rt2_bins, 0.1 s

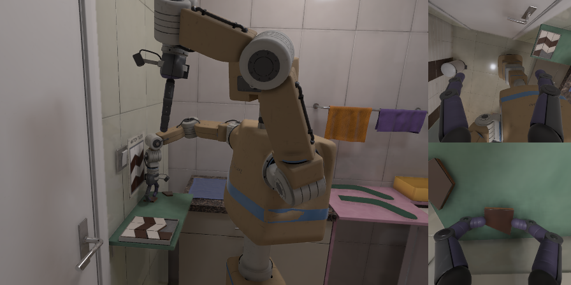R 404 -472 7, 5 -3 -100, 35 93 -1, 42, tips 0 -31 131, 0 27 130. L 334 195 513, 15 0 -99, 0 -100 0, 126, tips 0 75 146, 0 -74 147. Base. Camera 329 816 604, -18 -96 -22, -98 17 4

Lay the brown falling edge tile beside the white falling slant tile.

0 128 128 134 128 128 128 200 128 128 128 128 127 128 128 128 128 128 128 128 0 128 128 128 128 128 128 128 128 128
